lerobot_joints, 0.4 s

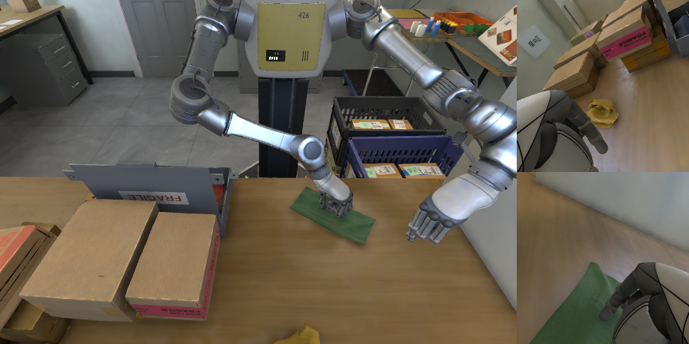R joints 72 23 -96 96 37 -40 57, 575 140 23, 0 0 -100, 55 84 0, 25, tips 14 22 134, 16 80 135, 7 47 80, -11 43 71. L joints 56 43 -29 76 82 -74 -30, 776 250 208, 4 -7 -100, -52 85 -8, 15, tips 15 -28 134, 16 -73 135, 7 -47 80, -11 -43 71. Torso joints 697. Base. Camera 1099 -71 682, -72 -3 -69, -3 100 -1
{"right_j1.pos": 71.9, "right_j2.pos": 23.1, "right_j3.pos": -96.3, "right_j4.pos": 96.3, "right_j5.pos": 36.7, "right_j6.pos": -40.4, "right_j7.pos": 56.7, "right_grip.pos": 24, "right_thumb_x.pos": 13.9, "right_thumb_y.pos": 21.9, "right_thumb_z.pos": 133.8, "right_index_x.pos": 16.4, "right_index_y.pos": 79.6, "right_index_z.pos": 135.2, "right_middle_x.pos": 6.7, "right_middle_y.pos": 47.0, "right_middle_z.pos": 79.7, "right_ring_x.pos": -10.7, "right_ring_y.pos": 43.4, "right_ring_z.pos": 71.4, "left_j1.pos": 56.0, "left_j2.pos": 43.4, "left_j3.pos": -28.8, "left_j4.pos": 76.0, "left_j5.pos": 82.2, "left_j6.pos": -74.2, "left_j7.pos": -30.1, "left_grip.pos": 15, "left_thumb_x.pos": 14.9, "left_thumb_y.pos": -28.2, "left_thumb_z.pos": 134.1, "left_index_x.pos": 16.3, "left_index_y.pos": -73.1, "left_index_z.pos": 135.2, "left_middle_x.pos": 7.1, "left_middle_y.pos": -46.6, "left_middle_z.pos": 80.5, "left_ring_x.pos": -10.7, "left_ring_y.pos": -43.4, "left_ring_z.pos": 71.2, "t1.pos": 697.5, "forward.pos": 0.0, "left.pos": 0.0, "turn_left.pos": 0.0}

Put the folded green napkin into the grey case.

{"right_j1.pos": 70.9, "right_j2.pos": 22.5, "right_j3.pos": -96.5, "right_j4.pos": 95.1, "right_j5.pos": 36.0, "right_j6.pos": -39.8, "right_j7.pos": 56.5, "right_grip.pos": 24, "right_thumb_x.pos": 14.1, "right_thumb_y.pos": 22.0, "right_thumb_z.pos": 133.8, "right_index_x.pos": 16.3, "right_index_y.pos": 79.2, "right_index_z.pos": 135.2, "right_middle_x.pos": 6.7, "right_middle_y.pos": 47.5, "right_middle_z.pos": 79.2, "right_ring_x.pos": -10.7, "right_ring_y.pos": 43.8, "right_ring_z.pos": 71.2, "left_j1.pos": 56.0, "left_j2.pos": 43.4, "left_j3.pos": -28.8, "left_j4.pos": 75.8, "left_j5.pos": 82.2, "left_j6.pos": -74.2, "left_j7.pos": -30.2, "left_grip.pos": 15, "left_thumb_x.pos": 15.3, "left_thumb_y.pos": -28.8, "left_thumb_z.pos": 134.1, "left_index_x.pos": 16.1, "left_index_y.pos": -73.5, "left_index_z.pos": 135.7, "left_middle_x.pos": 7.1, "left_middle_y.pos": -46.6, "left_middle_z.pos": 80.6, "left_ring_x.pos": -10.7, "left_ring_y.pos": -43.3, "left_ring_z.pos": 70.4, "t1.pos": 697.4, "forward.pos": 0.0, "left.pos": 0.1, "turn_left.pos": 0.0}
